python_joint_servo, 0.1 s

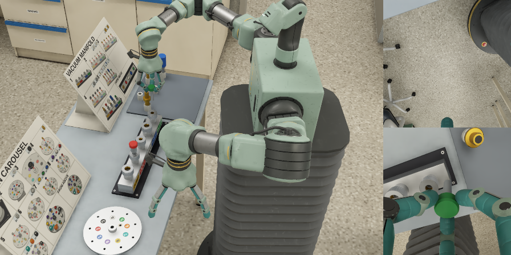R joints 92 56 -94 113 -124 107 -5, 450 -290 1037, 0 -1 -100, -88 -47 0, 23, tips 0 -20 146, 17 9 146, -17 10 146. L joints -9 126 10 130 -84 80 -72, 326 359 1162, 0 0 -100, 0 -100 0, 142, tips 0 82 147, 71 -41 147, -71 -41 147. Torso joints 454. Base. Camera 298 1178 2190, 0 -73 -68, -100 -1 1
right.servo_j([1.603, 0.983, -1.632, 1.971, -2.165, 1.859, -0.092])
right.gripper.move(0.023)
right.move_thumb(0.000, -0.020, 0.146)
right.move_index(0.017, 0.009, 0.146)
right.move_middle(-0.017, 0.010, 0.146)
left.servo_j([-0.160, 2.202, 0.183, 2.262, -1.470, 1.393, -1.262])
left.gripper.move(0.142)
left.move_thumb(0.000, 0.082, 0.147)
left.move_index(0.071, -0.041, 0.147)
left.move_middle(-0.071, -0.041, 0.147)
torso.move(0.454)
base.move(0.000, 0.000, 0.000)

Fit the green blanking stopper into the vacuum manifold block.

right.servo_j([1.568, 0.898, -1.629, 1.997, -2.175, 1.829, -0.078])
right.gripper.move(0.008)
right.move_thumb(0.000, -0.013, 0.143)
right.move_index(0.008, 0.004, 0.142)
right.move_middle(-0.009, 0.005, 0.142)
left.servo_j([-0.158, 2.202, 0.183, 2.263, -1.470, 1.393, -1.262])
